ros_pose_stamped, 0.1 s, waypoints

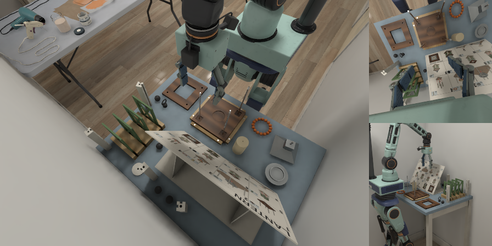R 428 18 290, 0 0 -100, -1 100 0, 104. Base. Camera 692 203 698, -33 -33 -88, -63 78 -6
pose: {position: {x: 0.4277, y: 0.0181, z: 0.2903}, orientation: {x: 0.005, y: -1.000, z: 0.001, w: 0.001}}
gripper: {position: 0.1038}
base: {forward: 0.0000, left: 0.0000, turn_left: 0.000}

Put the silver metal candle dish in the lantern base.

pose: {position: {x: 0.4235, y: 0.0997, z: 0.2612}, orientation: {x: 0.000, y: -1.000, z: 0.000, w: 0.000}}
gripper: {position: 0.1040}
base: {forward: -0.0003, left: -0.0003, turn_left: 0.000}
